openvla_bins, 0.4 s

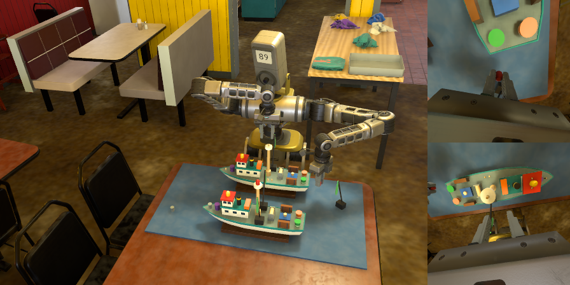R 239 -32 1736, 6 84 54, -97 -6 21, 36. L 463 175 1693, 7 84 54, 71 -42 57, 15. Base. Camera 1212, -6 -84 -55

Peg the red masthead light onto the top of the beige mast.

63 145 108 126 100 110 83 77 76 122 129 134 133 0 128 128 128
